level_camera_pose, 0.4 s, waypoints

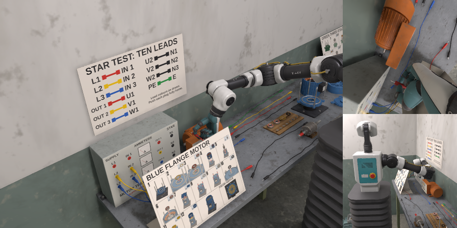R 26 800 1113, -86 41 -31, 34 90 27, 0, tips 18 38 106, 19 57 107, 7 46 62, -10 43 55, -22 42 50. Base. Camera 1004, -5 52 85, 100 9 0
R506700528414541469534590527000t500500500i500500500m500500500r500500500l500500500 B500500500

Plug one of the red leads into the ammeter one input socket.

Rt499507497i502490493 B542508501
